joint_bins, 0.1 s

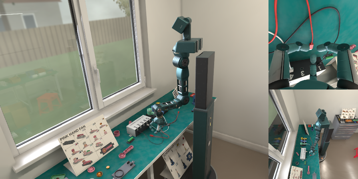R joints -58 -9 104 -7 -110 -7, 240 227 804, 24 34 -91, 36 84 41, 24, tips 0 -20 137, 17 10 136, -18 10 137. Torso joints 764. Base. Camera -493 1473 1803, 55 -75 -37, -83 -55 -10

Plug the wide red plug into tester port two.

130 127 129 142 130 154 40 128 128 128 128 128 128 128 128 128 128 128 128 128
